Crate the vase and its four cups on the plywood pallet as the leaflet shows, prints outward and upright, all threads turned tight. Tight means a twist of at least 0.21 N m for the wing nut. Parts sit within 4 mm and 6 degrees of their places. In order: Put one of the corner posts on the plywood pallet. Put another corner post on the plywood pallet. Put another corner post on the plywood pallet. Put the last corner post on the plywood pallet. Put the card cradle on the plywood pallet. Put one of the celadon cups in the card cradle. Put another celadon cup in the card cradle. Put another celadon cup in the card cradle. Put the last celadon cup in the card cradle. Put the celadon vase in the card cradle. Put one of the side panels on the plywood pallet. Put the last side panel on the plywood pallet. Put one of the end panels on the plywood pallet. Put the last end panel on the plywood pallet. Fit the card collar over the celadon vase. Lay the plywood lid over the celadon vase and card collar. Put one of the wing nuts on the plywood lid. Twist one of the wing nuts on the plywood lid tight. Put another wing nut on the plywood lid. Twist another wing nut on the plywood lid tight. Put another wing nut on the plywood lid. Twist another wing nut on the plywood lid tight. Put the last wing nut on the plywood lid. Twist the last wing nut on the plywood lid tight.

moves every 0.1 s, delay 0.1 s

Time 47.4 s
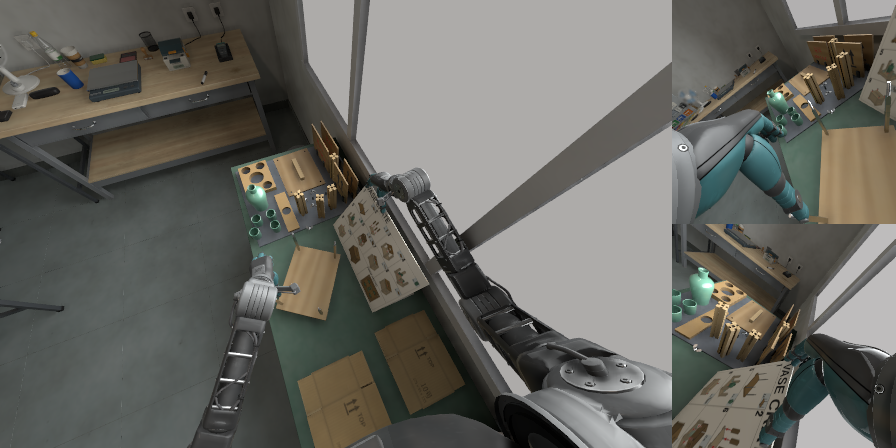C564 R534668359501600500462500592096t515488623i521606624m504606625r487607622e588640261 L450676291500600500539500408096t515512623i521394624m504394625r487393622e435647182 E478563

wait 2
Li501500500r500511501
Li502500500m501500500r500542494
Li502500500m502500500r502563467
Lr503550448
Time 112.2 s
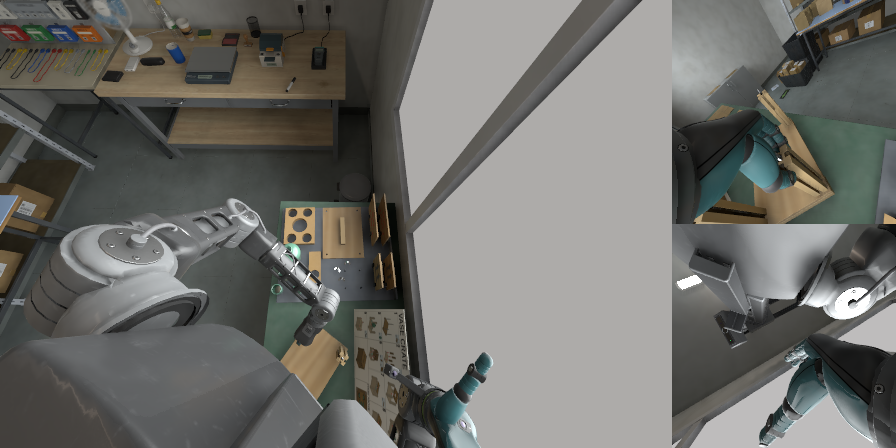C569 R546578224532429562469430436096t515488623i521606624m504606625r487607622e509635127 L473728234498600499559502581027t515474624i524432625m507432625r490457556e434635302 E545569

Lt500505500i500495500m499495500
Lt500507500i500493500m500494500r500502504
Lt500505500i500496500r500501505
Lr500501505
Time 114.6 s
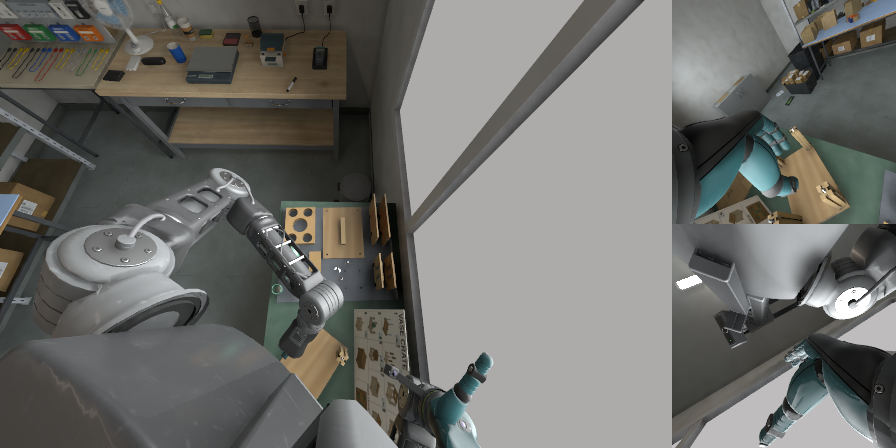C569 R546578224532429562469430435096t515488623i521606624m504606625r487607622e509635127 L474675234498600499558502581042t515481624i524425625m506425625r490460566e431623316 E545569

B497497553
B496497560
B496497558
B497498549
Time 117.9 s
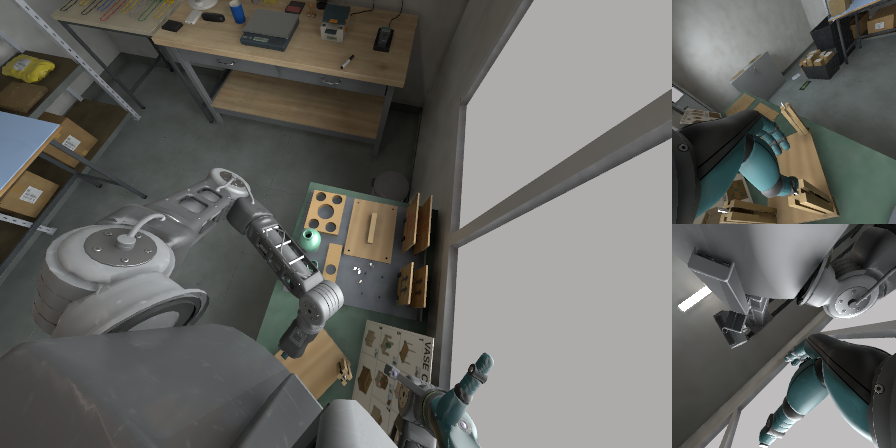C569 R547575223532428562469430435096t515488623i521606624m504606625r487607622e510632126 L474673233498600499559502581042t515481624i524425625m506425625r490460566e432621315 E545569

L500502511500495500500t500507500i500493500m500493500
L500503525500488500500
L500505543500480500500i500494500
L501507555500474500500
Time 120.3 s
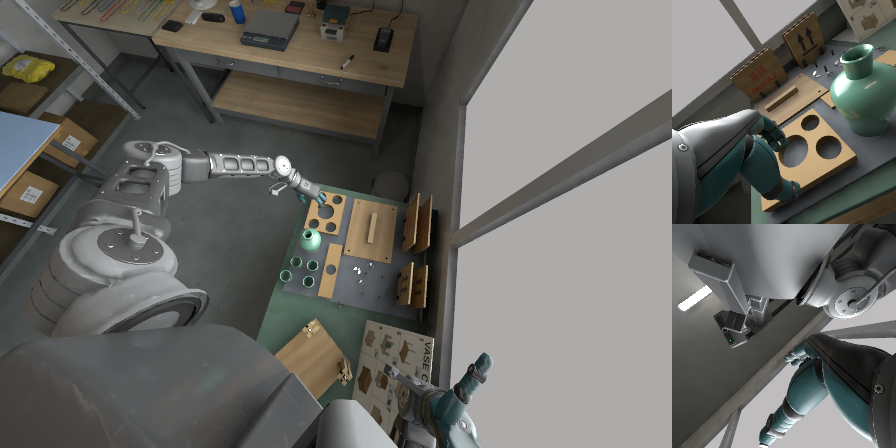C569 R547575223532429562469430436096t515488623i521606624m504606625r487607622e510632126 L475714353500600499402500520056t515488624i524418625m506418625r490460566e403605319 E545569

L501512500
hold
hold
hold
hold
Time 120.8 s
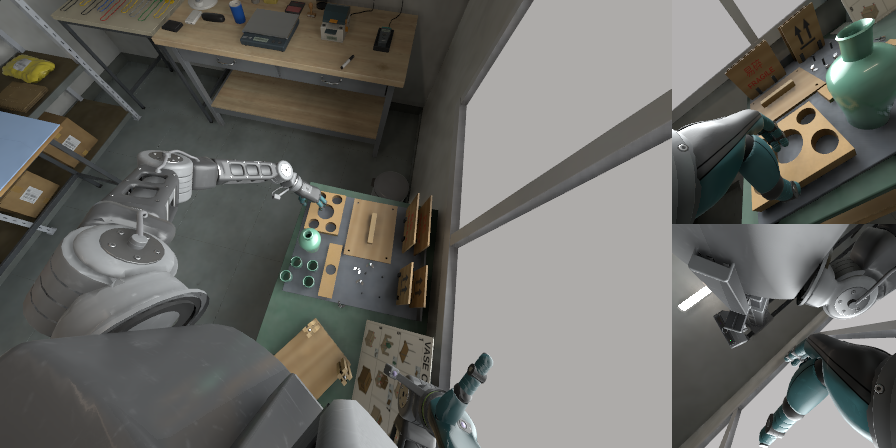C569 R547575223532429562469430435096t515488623i521606624m504606625r487607622e510632126 L475717354500600500402500520056t515488624i524418625m506418625r490460566e405607318 E545569

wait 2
L500507500
L500514501
L501519500
L501519500
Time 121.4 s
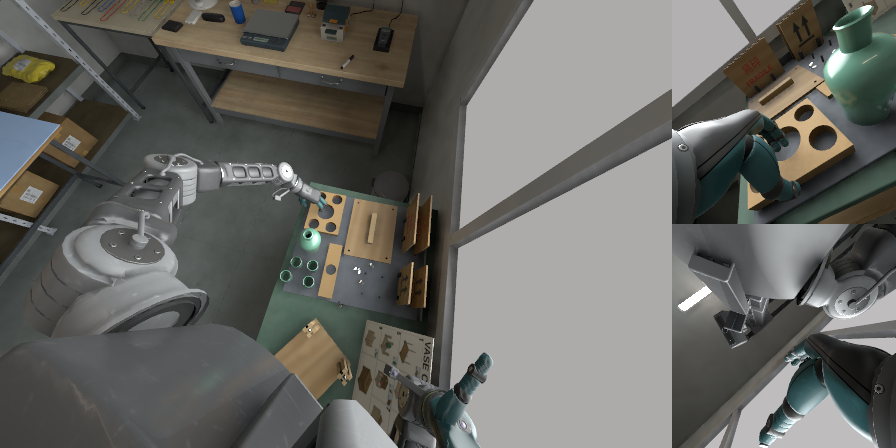C569 R547575223532429562469430435096t515488623i521606624m504606625r487607622e510632126 L475721354500600500402500520056t515488624i524418625m506418625r490460566e407609317 E545569

L500517500
L500513500
L500507500
hold
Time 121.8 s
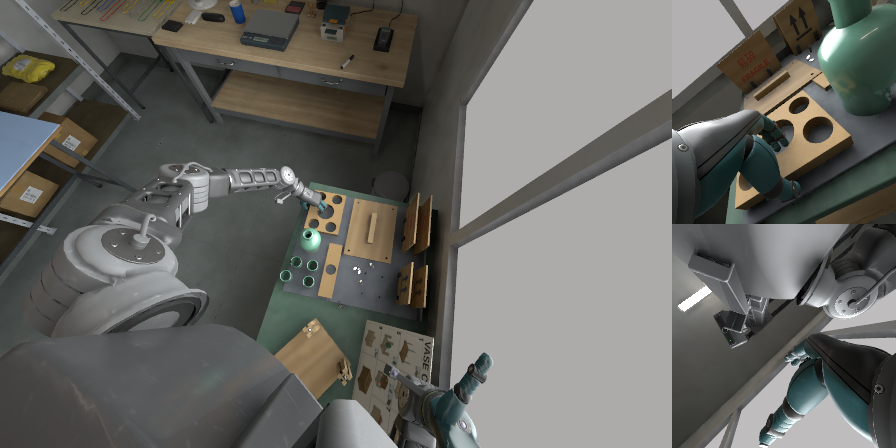C569 R547575223532429562469430435096t515488623i521606624m504606625r487607622e510632126 L475728354500600499402500520056t515488624i524418625m506418625r490460566e412615315 E545569

hold
Lt500493500i500506500m500506500
Lt500487500i500512500m500512500
Li500512500m500512500
Lt500495500i500502500m500502500
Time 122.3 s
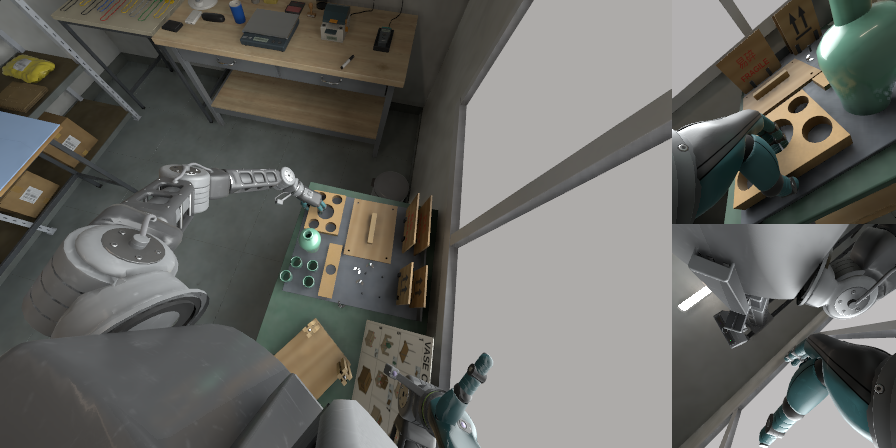C569 R547575223532429562469430435096t515488623i521606624m504606625r487607622e510632126 L475728354500600500402500520035t515478624i524428625m506428625r490460566e412615315 E545569

Lt502482495i499508498m500507497r500500498
Lt503466488i498516496m499515494r500500497
Lt505459481i498522493m499521491r500500497
Lt504461483r500500497
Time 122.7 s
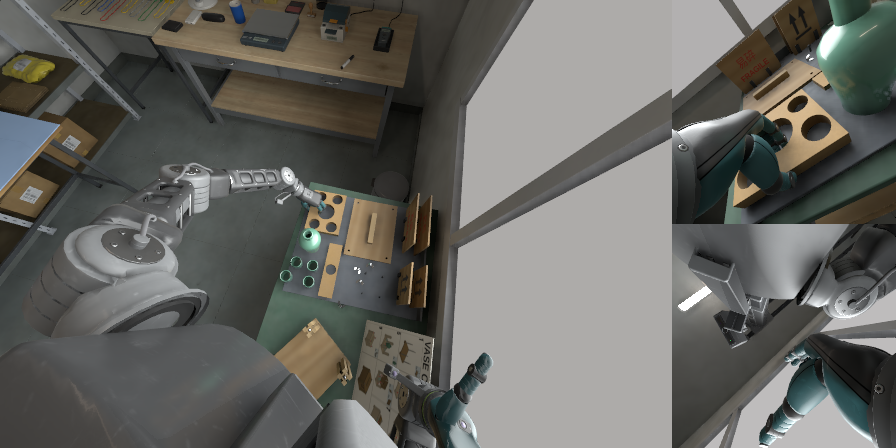C569 R547575223532429562469430435096t515488623i521606624m504606625r487607622e510632126 L475728354500600500402500520031t515474623i524429625m506428625r490460563e412615315 E545569

Li498523493m499522492r500500497
Lt504465486i497521494m499520493r500500497
Lt503469489i497517496m500517495r500499497
Lt503474492i498514497m500513496r500499497
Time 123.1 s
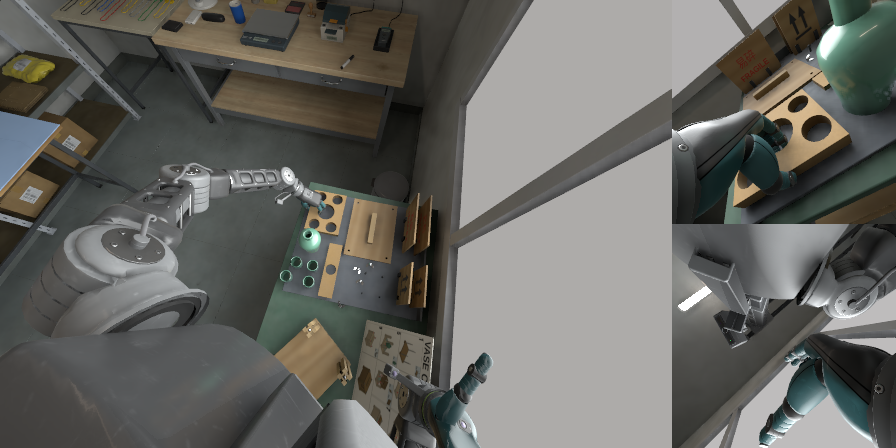C569 R547575223532429562469430435096t515488623i521606624m504606625r487607622e510632126 L475728353500600500402500520031t515475624i523429625m506429625r490460559e412615315 E545569

Lt502481495i499511498m500510497r500499497
L500500501t501486497i500508499m499508498r500499498
Lt501489497i500506498m500506498
Lr500499499
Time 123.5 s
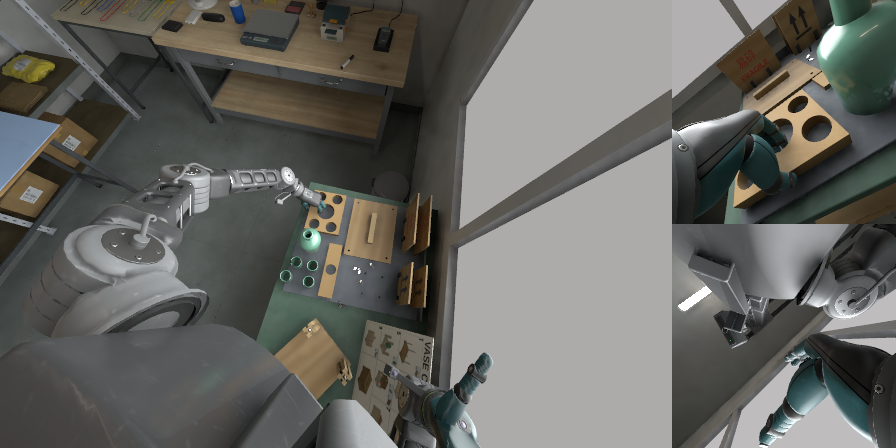C569 R547575223532429562469430435096t515488623i521606624m504606625r487607622e510632126 L475728354500600500402500520032t515476624i524429626m506429625r490458557e412615315 E545569

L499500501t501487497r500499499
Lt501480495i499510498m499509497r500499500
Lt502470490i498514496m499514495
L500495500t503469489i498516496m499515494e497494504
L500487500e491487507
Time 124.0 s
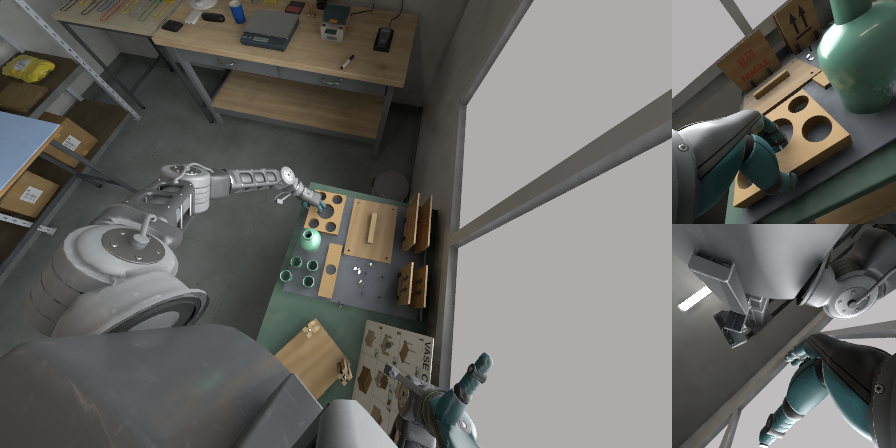C569 R547575223532429562469430435096t515488623i521606624m504606625r487607622e510632126 L475728354500600500402500520031t515475624i524429625m506429625r490457556e411615316 E545569

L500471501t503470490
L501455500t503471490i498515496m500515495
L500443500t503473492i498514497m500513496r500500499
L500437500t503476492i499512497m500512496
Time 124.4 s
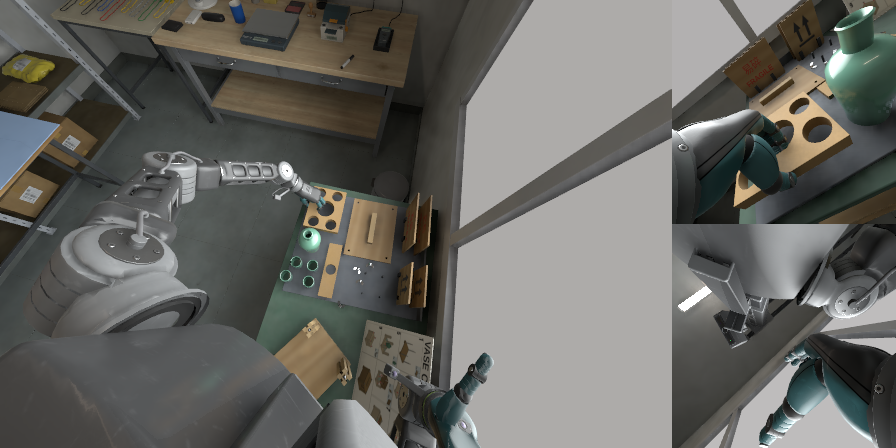C569 R547575223532429562469430436096t515488623i521606624m504606625r487607622e510632126 L475714354499600500402499520031t515476624i524430625m506429625r490457556e402602320 E545569

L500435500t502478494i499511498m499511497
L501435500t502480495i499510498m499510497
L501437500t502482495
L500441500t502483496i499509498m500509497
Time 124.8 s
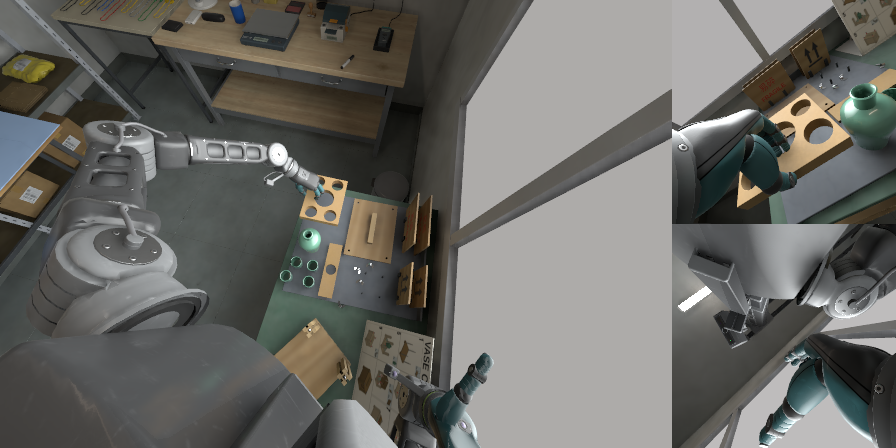C569 R547575223532429562469430435096t515488623i521606624m504606625r487607622e510632126 L475687354500600500402499520032t515476624i524429625m506429625r490457555e391584321 E545569

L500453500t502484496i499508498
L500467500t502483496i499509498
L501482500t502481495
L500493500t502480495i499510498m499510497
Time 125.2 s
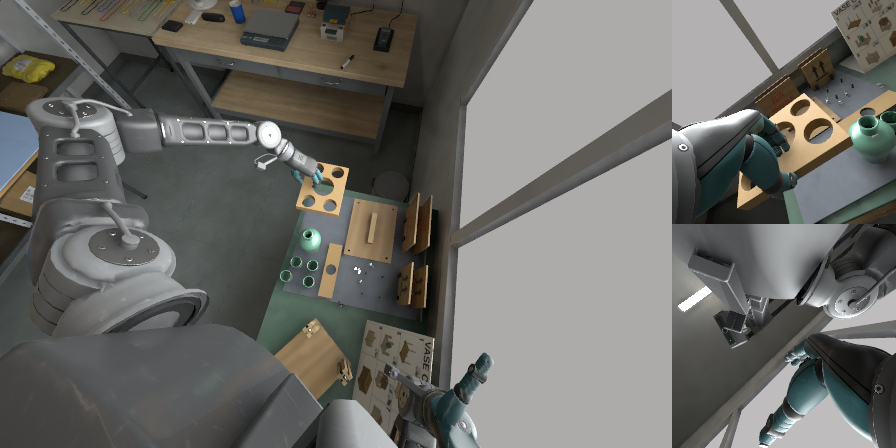C569 R547575223532429562469430435096t515488623i521606624m504606625r487607622e510632126 L475670354500600500402500520032t515476624i523429625m507429625r490457555e388577320 E545569

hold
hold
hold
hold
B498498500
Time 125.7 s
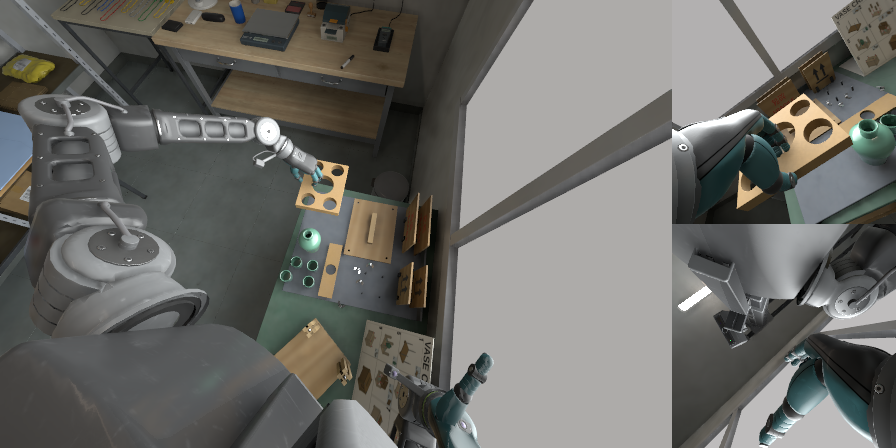C569 R547575223532429562469430435096t515488623i521606624m504606625r487607622e510632126 L475669354500600500402500520032t515476624i523429625m506429625r490457555e387576320 E545569

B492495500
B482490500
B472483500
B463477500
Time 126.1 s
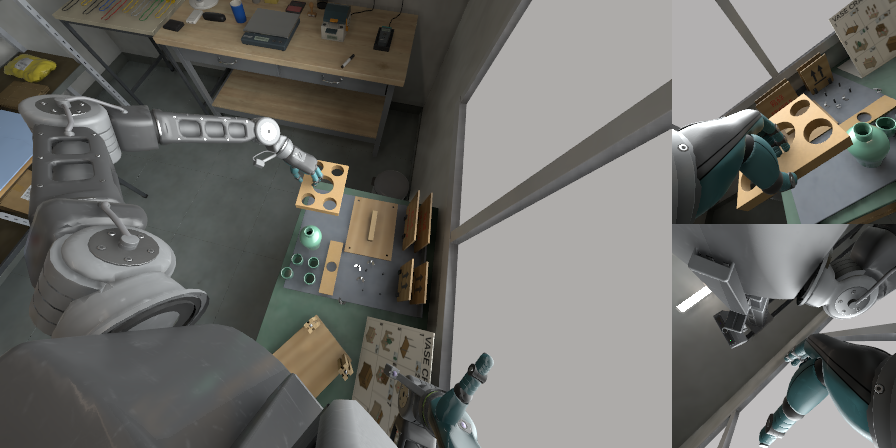C568 R545580225532428562469430436096t515488623i521606624m504606625r487607622e507637128 L474673357500600500402500521032t515476624i523429625m506429625r490457555e386580323 E545569

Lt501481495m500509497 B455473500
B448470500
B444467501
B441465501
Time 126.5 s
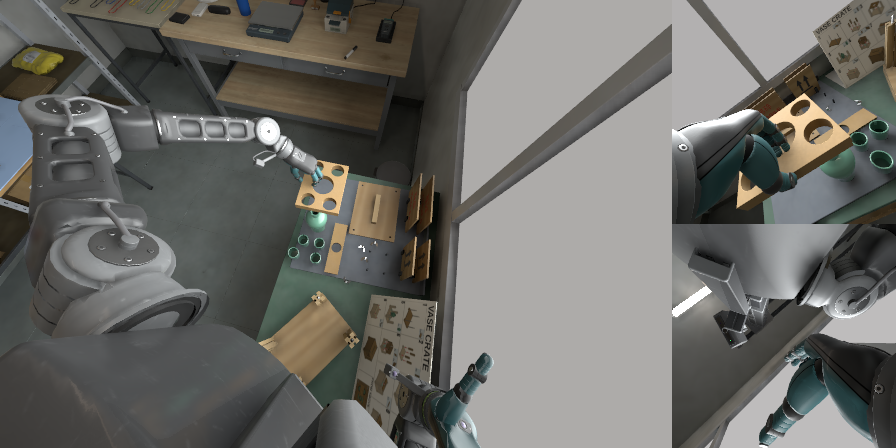C569 R544578217532428562469430436096t515488623i521606624m504606625r487607622e507635120 L473671349500600500402500520032t515476624i523429625m507429625r490457555e385579315 E545569

B439464500
B439465500
R500500500 B442466500
B446468501
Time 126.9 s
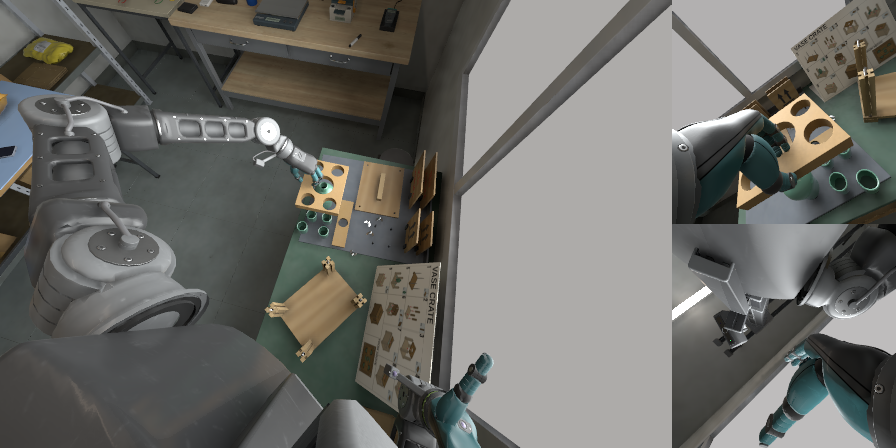C569 R542577218531429563470430435096t515488623i521606624m504606625r487607622e505634121 L470670349499600500402500519032t515476624i523429625m507429625r490457555e382577314 E545569

B450471500
B457475500
L500499501 B465479500
B474484500
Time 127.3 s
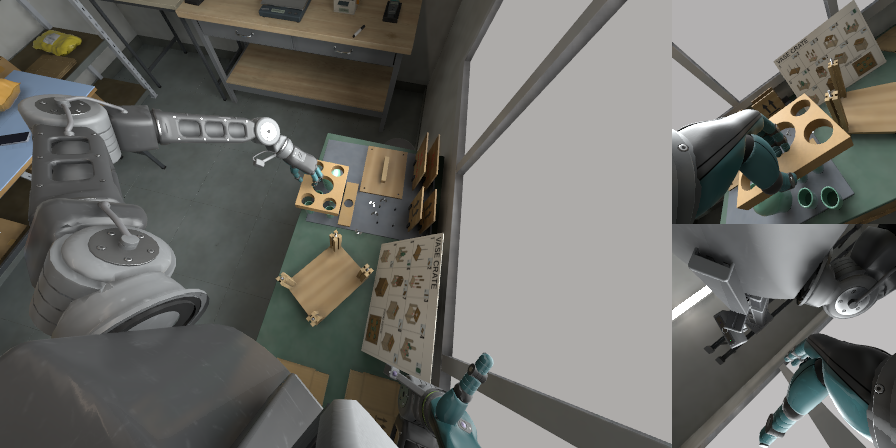C569 R546575218532429563469430436096t515488623i521606624m504606625r487607622e509632122 L475668350500600500402500520032t515476624i523429625m507429625r490457555e387575316 E545569

B483490500
hold
hold
hold
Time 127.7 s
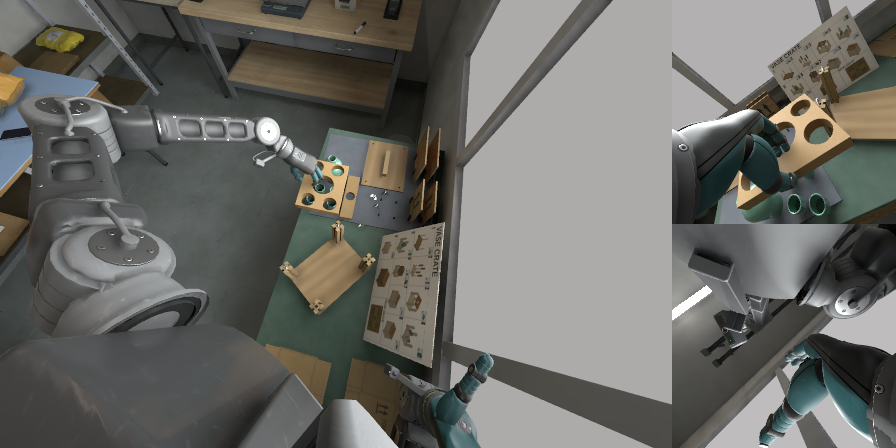C569 R545577227532429562469430436096t515488623i521606624m504606625r487607622e507634130 L474670358500600500402500520032t515476624i523429625m507429625r490457555e386577325 E545569

hold
hold
hold
hold
L501500491500503500500
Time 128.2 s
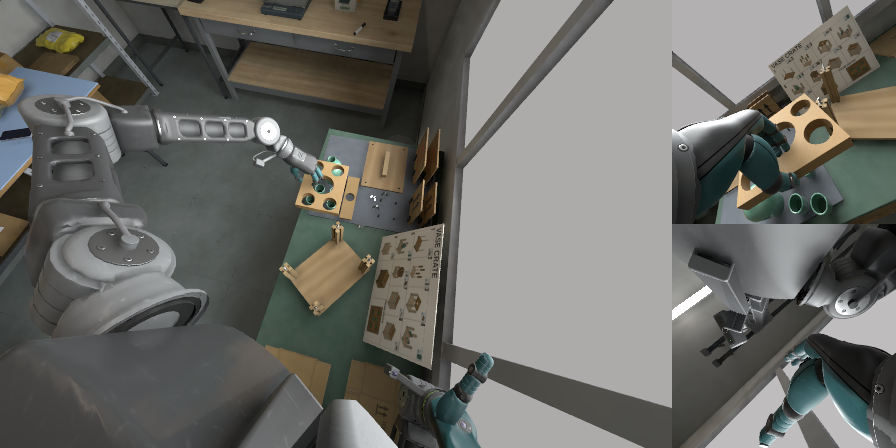C568 R545578220532429562469430436096t515488623i521606624m504606625r487607622e508635124 L475671353500600500402500521032t515476624i523429625m507429625r490457555e387578319 E545569

L503500480500506500500
L505500465500511500500
L507500453500515500500
L508501446500517500500
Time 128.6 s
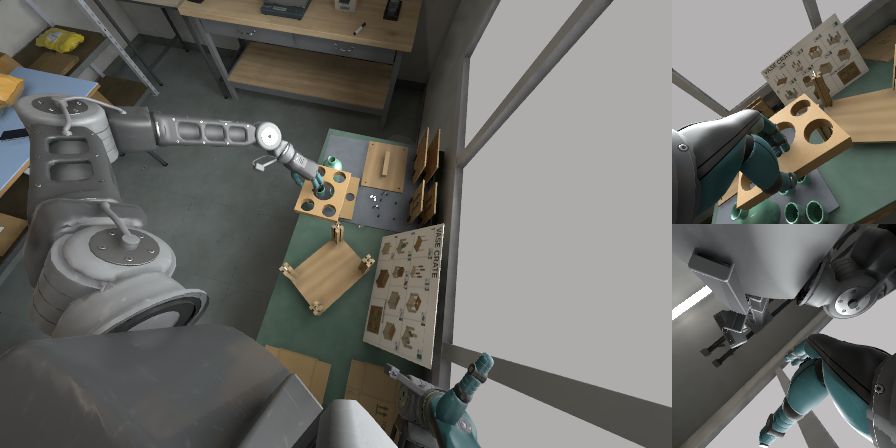C568 R545578221532429562469430436096t515488623i521606624m504606625r487607622e508635124 L476671345500600500404500529032t515476624i523429625m507429625r490457555e386578319 E545569

L508502444499517500500
L508503444499518500500
L509505444499518500500
L509507444499518500500
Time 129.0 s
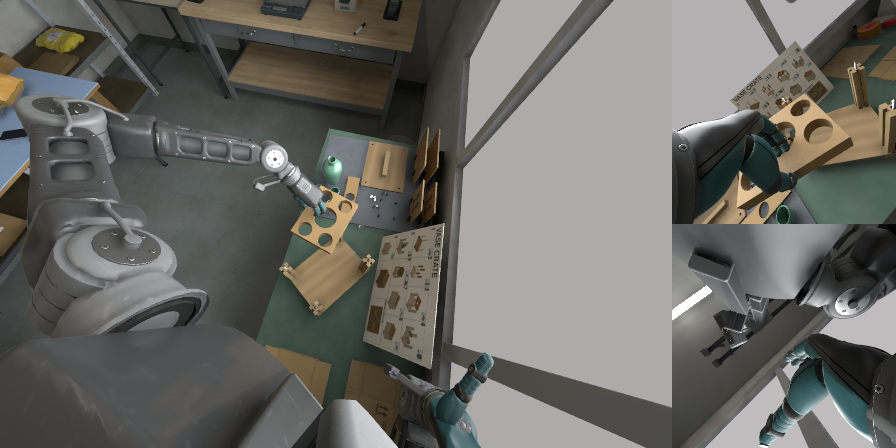C568 R545578221532429562469430436096t515488623i521606624m504606625r487607622e508635124 L480672320499600500416500554032t515476624i523429625m507429625r490457555e386580319 E545569

L508508445500517500500
L507511451500515499500
L506515460499512499500
L504516476499508500500
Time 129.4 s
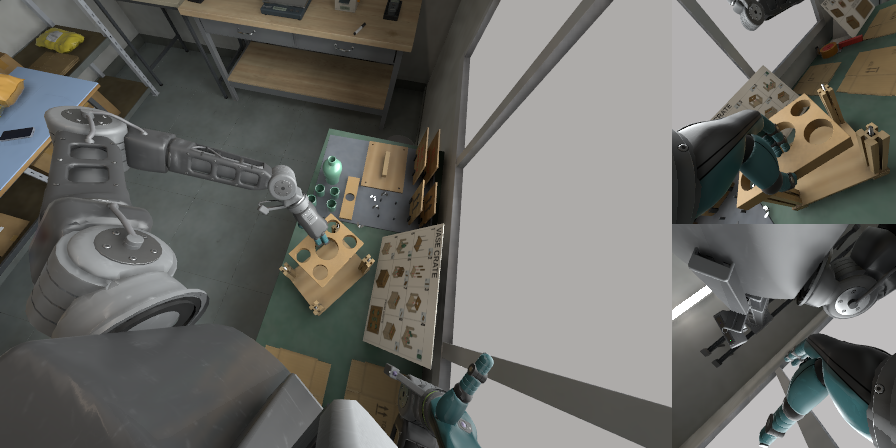C568 R545578220532429562469430436096t515488623i521606624m504606625r487607622e508635124 L483676298500600500430500572032t515476624i523429625m507429625r490457555e390587319 E545569

L502514489
L500508498
hold
hold
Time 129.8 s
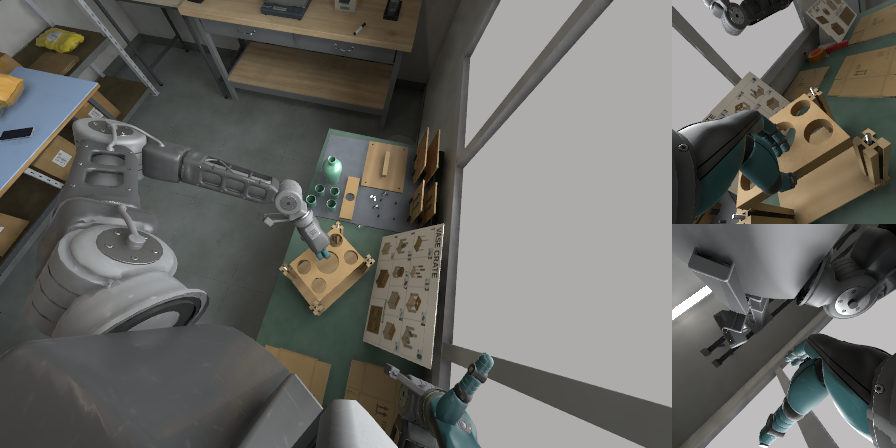C568 R545578220532429562469430436096t515488623i521606624m504606625r487607622e508635124 L484681294500600499434500575032t515476624i523429625m507429625r490457555e392591319 E545569

hold
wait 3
L500497500
L500496500
L500497500499500499500
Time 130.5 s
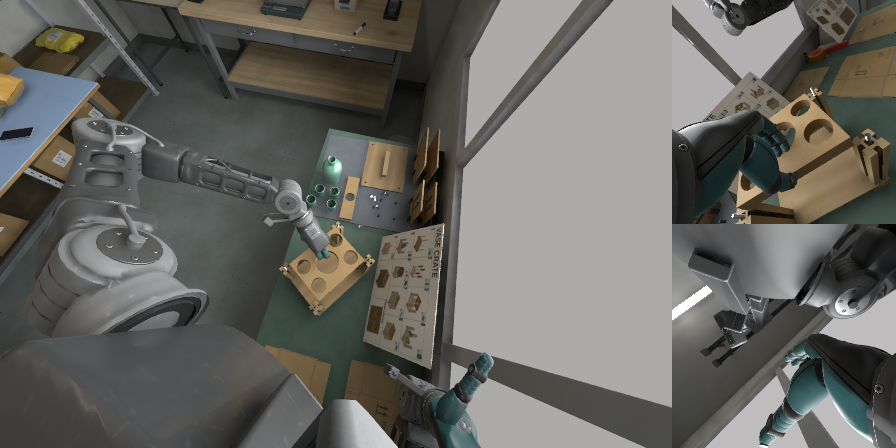C568 R545578220532429562469430436096t515488623i521606624m504606625r487607622e508635124 L484680294500600499434500575032t515476624i523429625m507429625r490457555e391590319 E545569

L500500499498501499500
L500502499497501499500i500509498
L500503499497501499500
L500504499
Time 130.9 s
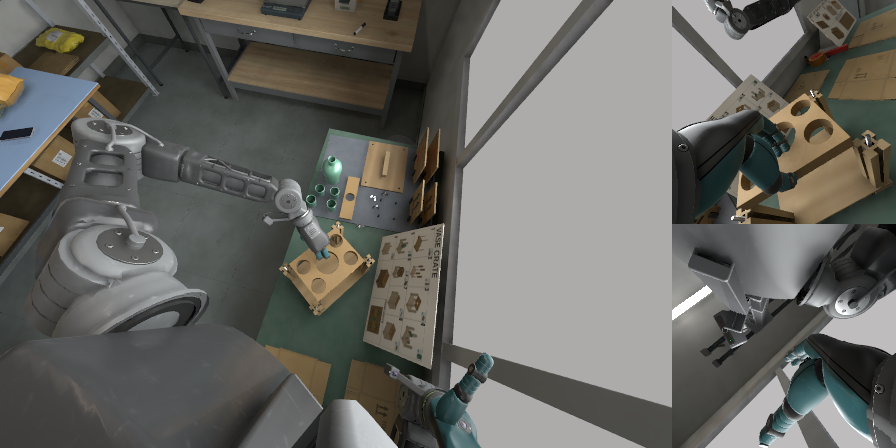C568 R545578220532429562469430436096t515488623i521606624m504606625r487607622e508635124 L484681293501600496435504576032t515476624i524430625m507429625r490457555e391591319 E545569

L500504499
L500504500
L499504500
L500505500
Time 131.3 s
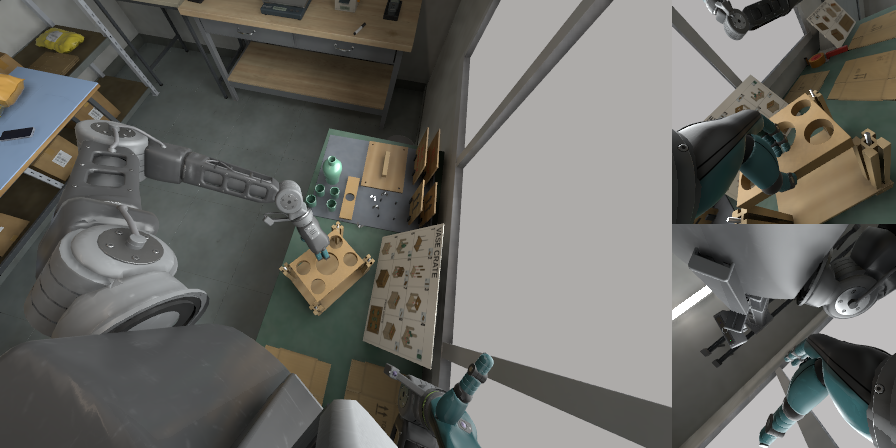C568 R545578221532429562469430436096t515488623i521606624m504606625r487607622e508635124 L484682293501600496435504576032t515476624i524430625m507429625r490457555e392592319 E545569

L500505500
hold
L500501500
hold
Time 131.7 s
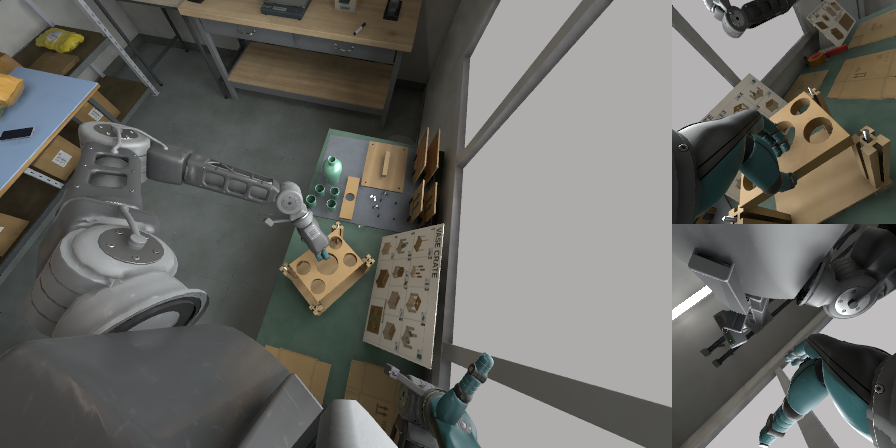C568 R545578221532429562469430436096t515488623i521606624m504606625r487607622e508635124 L483684293501600495435504576032t515476624i524430625m507429625r490457555e392593319 E545569

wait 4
L500495500t502482495i499508498
L500490500
L500487500
L500489500t502480495i499509498m499509497
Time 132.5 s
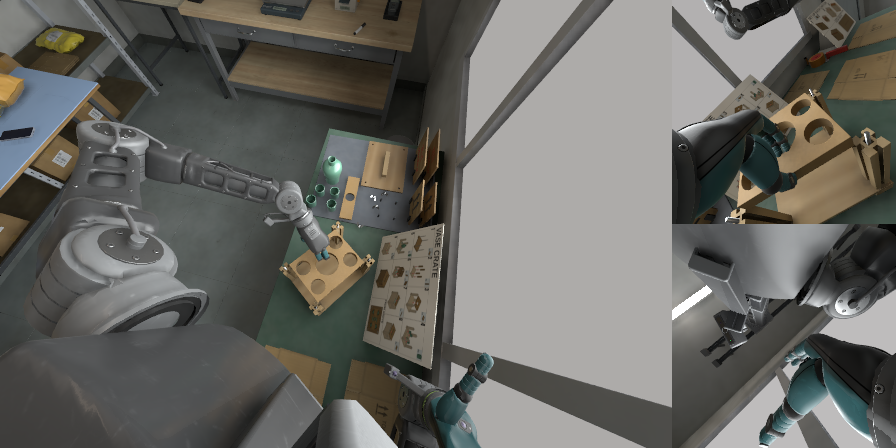C568 R545578220532429562469430436096t515488623i521606624m504606625r487607622e508635124 L484682293501600496435504576032t515476624i524429625m507429625r490457555e392592319 E545569

L500493500t503478494i499510498m499510497
hold
hold
hold
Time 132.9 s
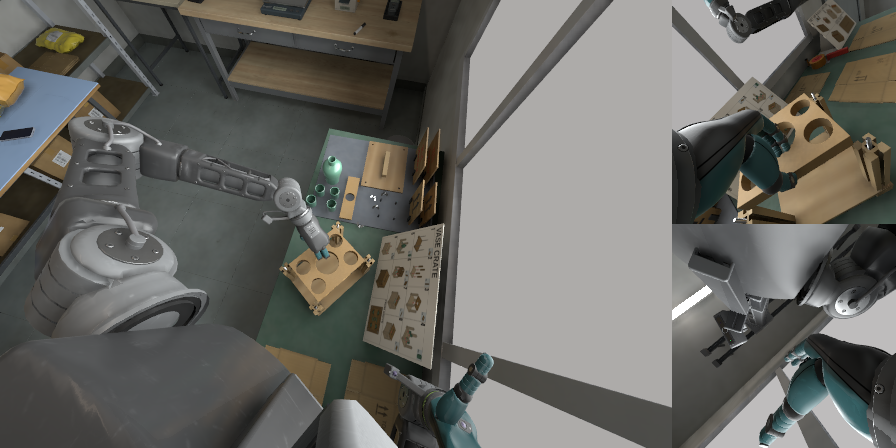C568 R545578220532429562469430436096t515488623i521606624m504606625r487607622e508635124 L484679293501600496435504576032t516476624i524429625m506429625r490457555e391590319 E545569

Lt502479494
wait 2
L499504500500500498500
L499507500501501497500
L499507500
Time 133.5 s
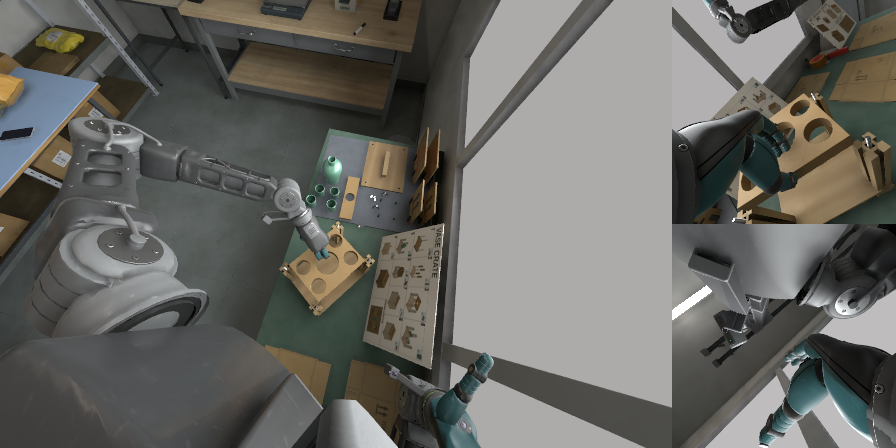C568 R545578220532429562469430436096t515488623i521606624m504606625r487607622e508635124 L483681293503600496435505576032t516476624i524429625m506429625r490457555e391590319 E545569

L501505500t501480494
L501504500
L500505500
L500505500
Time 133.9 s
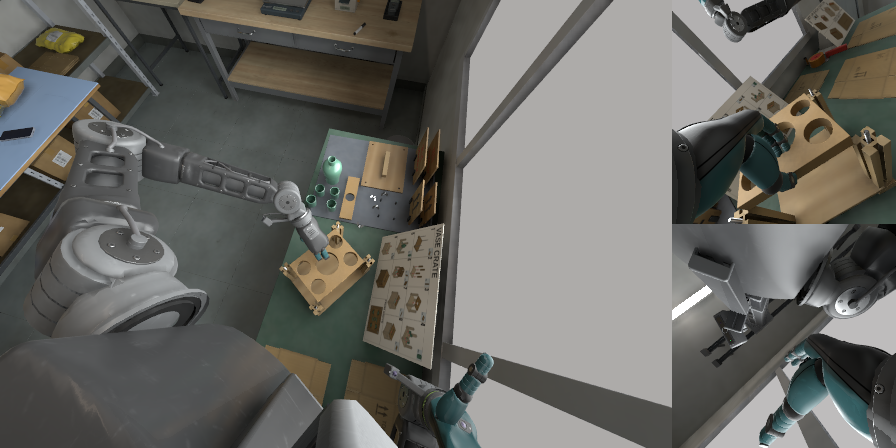C568 R545578220532429562469430436096t515488623i521606624m504606625r487607622e508635124 L483683293504600496436505577032t515476624i524429625m506429625r490457555e391591319 E545569

L500505500
hold
hold
L500500500
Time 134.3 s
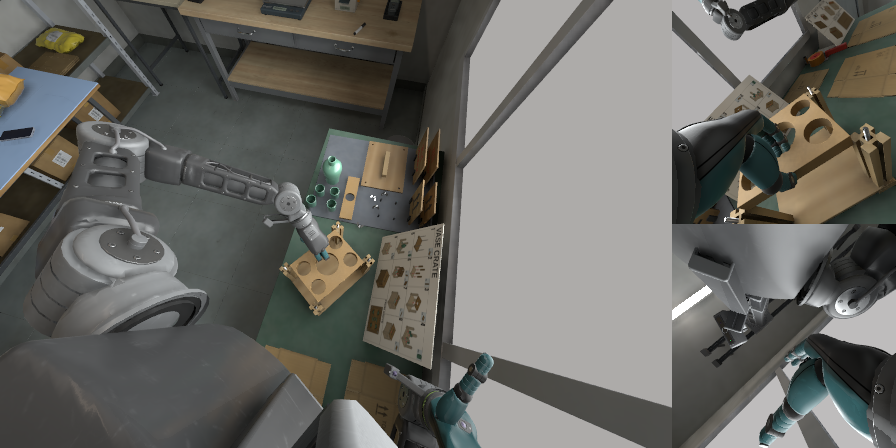C568 R545578220532429562469430436096t515488623i521606624m504606625r487607622e508635124 L483684293504600497436505577032t515476624i524429625m506429625r490457555e392592319 E545569

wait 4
L500509500
L500521500e507509501
L500534500
L500542501
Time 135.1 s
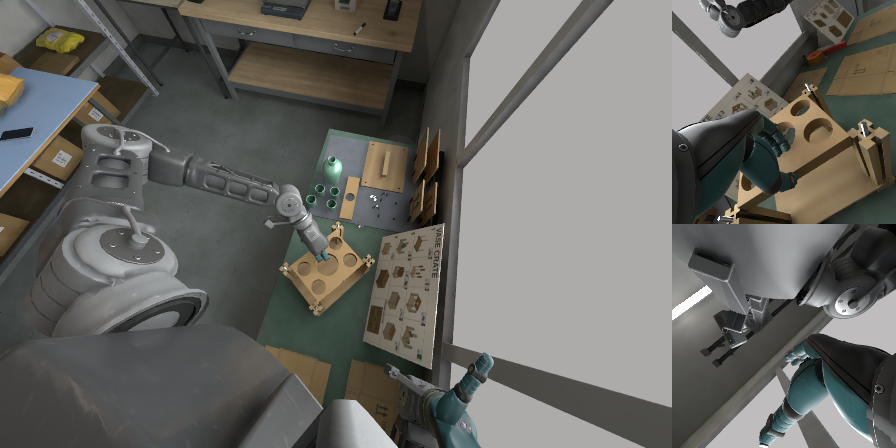C568 R545578220532429562469430436096t515488623i521606624m504606625r487607622e508635124 L483688293504600496436505577032t515476624i524429625m506429625r490457555e393594319 E545569

L500547500
L500548499500499500500
L500546500
L499542500
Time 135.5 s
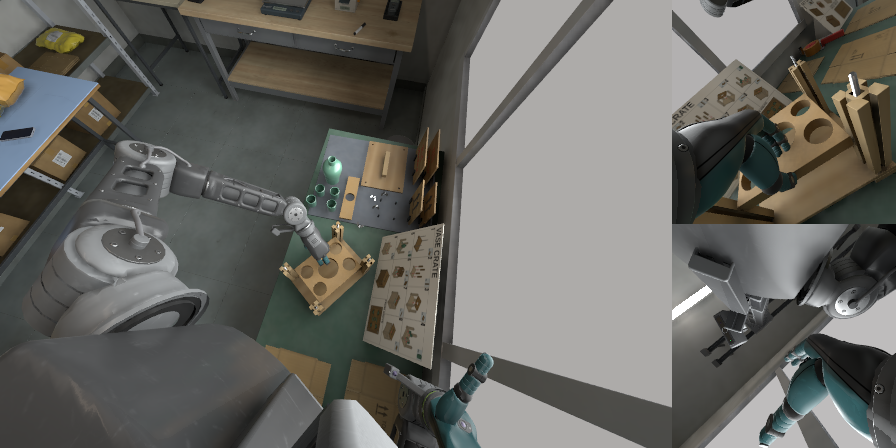C568 R545578221532429562469430436096t515488623i521606624m504606625r487607622e508635124 L483709293504600496435505576032t515476624i524429625m506429625r490457555e400608316 E545569

L500532500
L500522500
L500513501
L500508501
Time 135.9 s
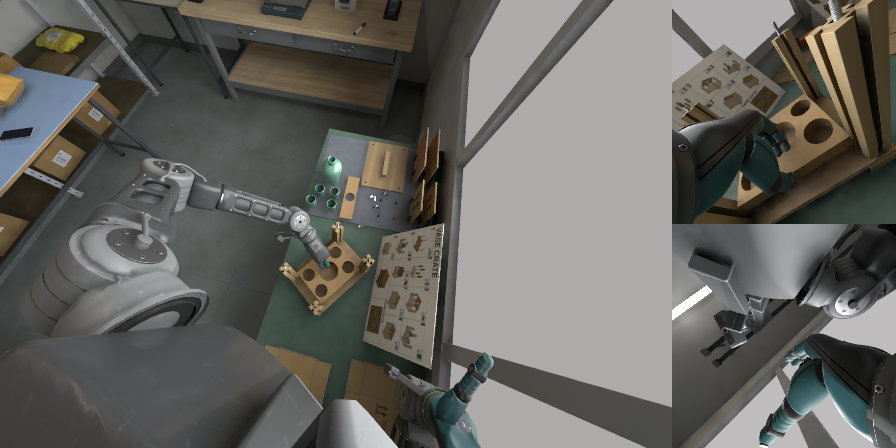C568 R545578221532429562469430436096t515488623i521606624m504606625r487607622e508635124 L483721293504600496435505576032t515476624i524429625m506429625r490457555e403615313 E545569

hold
L500502500
Lt502478494i498511497
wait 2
Lt502477493i499512497m499511496
Lt502476493m499512496
Lt502475493i499513497
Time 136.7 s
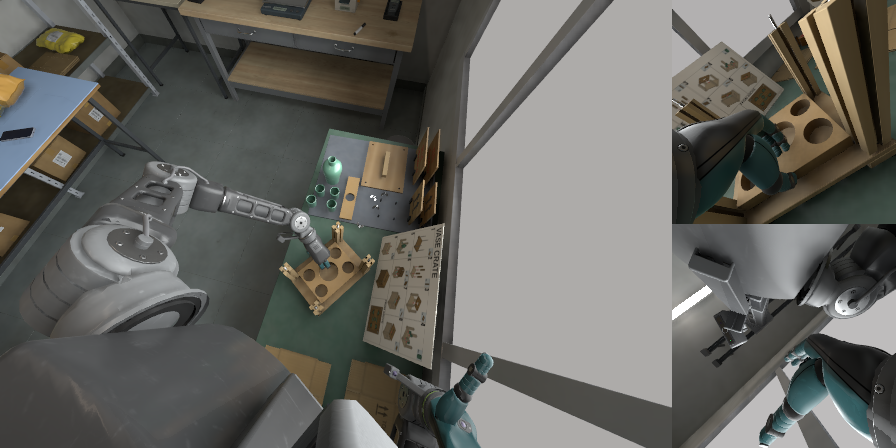C568 R545578221532429562469430436096t515488623i521606624m504606625r487607622e508635124 L483722293504600496435505576032t515476624i524430625m506429625r490457555e403615313 E545569

Lt503474492
hold
Lt502475493i499512497
L500500500
L500499500
Lt502477493
L500499499499499500500t502478494i499511498m500511497
L500501499m500510497
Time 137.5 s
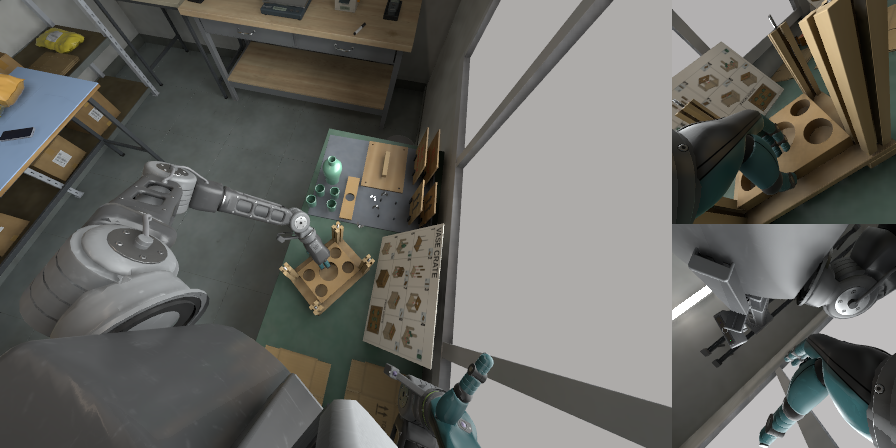C568 R545578221532429562469430436096t515488623i521606624m504606625r487607622e508635124 L483722293504600496435505576032t515476624i524429625m506429625r490457555e403615313 E545569

L499502500t502479494
L500502500t502480495i499510498
Lt502481495m500509497
Lt502482495
hold
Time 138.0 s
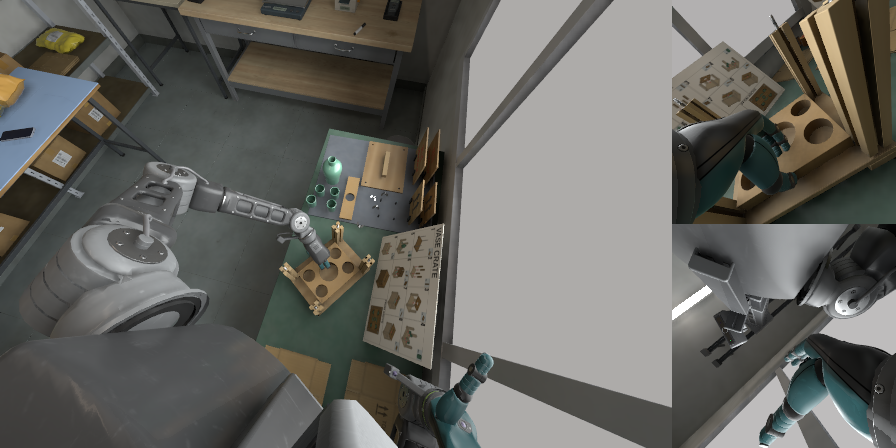C568 R545578221532429562469430436096t515488623i521606624m504606625r487607622e508635124 L483722293504600496435506575032t515476624i524429625m507429625r490457555e403615312 E545569

hold
Lt502479495m499510497
Lt502479494i499511497
hold
Lt502478494
Lm499511497
Lt501483496i499509498m500508498
Lt500494499i500503499m500503499
Lt500501500i500499500m500499500
L499502500t500503500i500497500m500497500
Lt500505500i500495500m500495500
Lt500507500i500494500m500494500r500502504
Lt500505500m500496500r500501505
Li499498500r500501505
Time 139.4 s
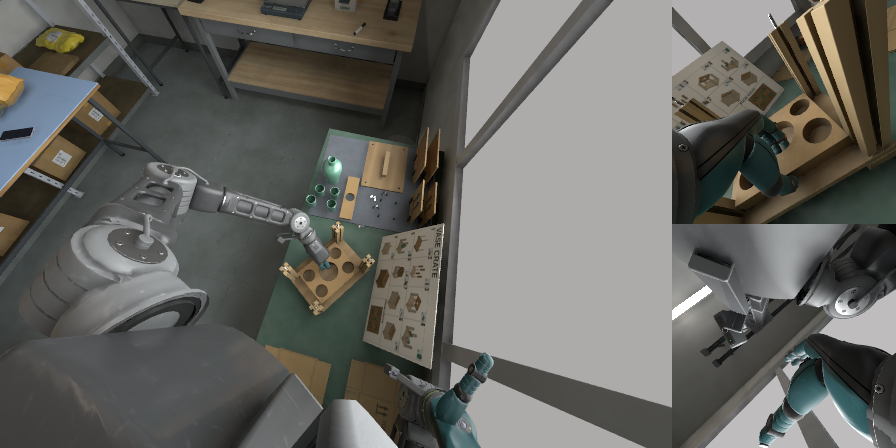C568 R545578220532429562469430436096t515488623i521606624m504606625r487607622e508635124 L483723293504600496435506576043t515482624i524424625m507424625r490458556e403615312 E545569

L500498500t500494500i499505500m500505500r500501507
L500491500t500494500
L500481501t500506500i500494500m500494500r500501504
L500466504501499500500e489476511
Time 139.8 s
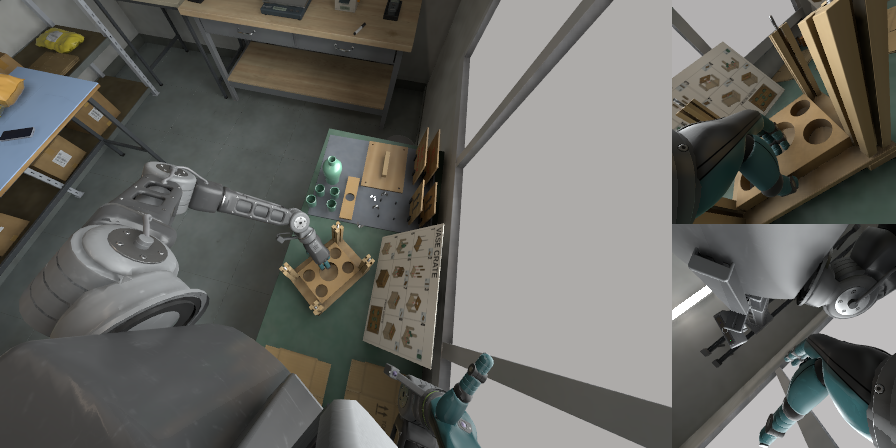C568 R545578220532429562469430436096t515488623i521606624m504606625r487607622e508635124 L483721293504600496435506576038t515479624i523426625m506426625r490460565e402613313 E545569

L499454510500498500500e485468513
L496452525500495500500e483465512
L493459539500493501500
L492470551500491501500t500501500
